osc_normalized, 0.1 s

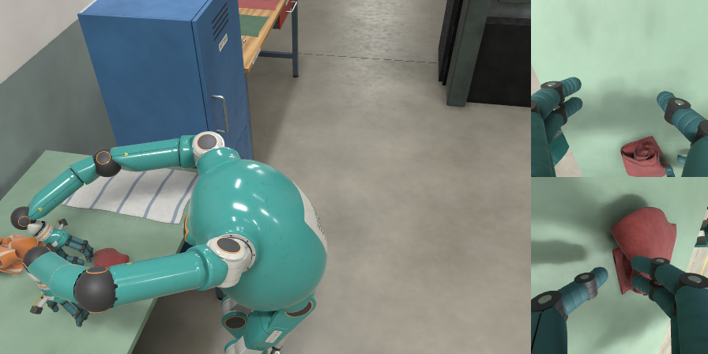R 534 -104 849, -56 11 -82, -81 14 57, 24, tips 0 -21 145, 12 20 146, -12 20 147. L 533 156 916, -1 0 -100, 83 -56 -1, 79, tips 0 49 145, 12 -47 147, -12 -48 147. Base. Camera 52 1077 2128, -9 -75 -66, -99 16 -5

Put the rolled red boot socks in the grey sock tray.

[0.000, -0.008, 0.042, -0.018, -0.068, -0.027, 0.48, 0.000, -0.044, 0.000, 0.000, 0.044, 0.002, 0.000, 0.038, -0.002, 0.000, 0.000, 0.000, 0.000, 0.000, 0.000, -0.27, 0.000, 0.000, 0.000, 0.000, 0.000, 0.000, 0.000, 0.000, 0.000, 0.000, 0.000, 0.000]
